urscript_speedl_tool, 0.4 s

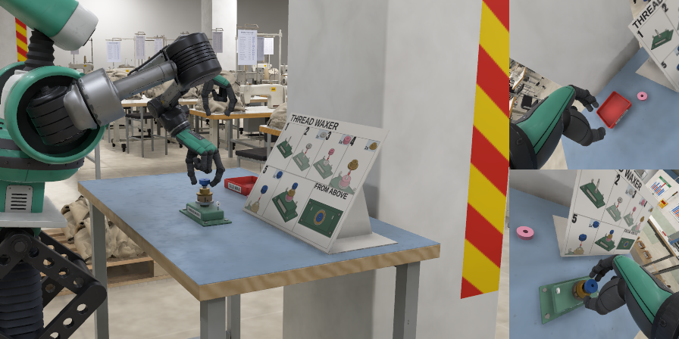R -128 338 1625, 0 100 1, 96 0 -27, 38, tips 15 21 124, 24 74 125, 6 74 125, -10 41 63, -22 39 58. L -108 188 1921, 0 100 -1, -98 0 -21, 42, tips 15 -18 124, 24 -75 125, 6 -75 125, -10 -40 66, -21 -39 60. Base. Camera 438, 0 19 98, 100 -1 0

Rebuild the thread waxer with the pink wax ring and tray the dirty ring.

speedl(in_tool([0.003, -0.002, -0.001, 0.00, 0.01, 2.10]), a=5) # right
rq_move(154) # right
set_thumb([0.000, 0.000, 0.000]) # right
set_index([0.000, 0.000, 0.000]) # right
set_middle([0.000, 0.000, 0.000]) # right
set_ring([0.000, 0.000, 0.006]) # right
set_little([0.002, 0.000, 0.003]) # right
speedl(in_tool([0.000, 0.000, 0.000, 0.00, 0.00, 0.00]), a=5) # left
rq_move(144) # left
set_thumb([0.000, 0.000, 0.000]) # left
set_index([0.000, 0.000, 0.000]) # left
set_middle([0.000, 0.000, 0.000]) # left
set_ring([0.000, 0.000, 0.000]) # left
set_little([0.000, 0.000, 0.000]) # left
set_base([0.000, 0.000, 0.000])
